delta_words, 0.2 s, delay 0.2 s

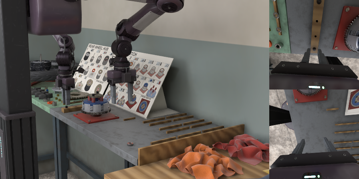R -52 377 1565, 0 100 0, 84 0 55, 66. L -328 457 1851, 0 100 0, 54 0 -84, 26. Base. Camera 508, 0 21 98, 100 0 0

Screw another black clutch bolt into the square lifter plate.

R right 0 L down 1 near 1 tipaway 0 B500500500
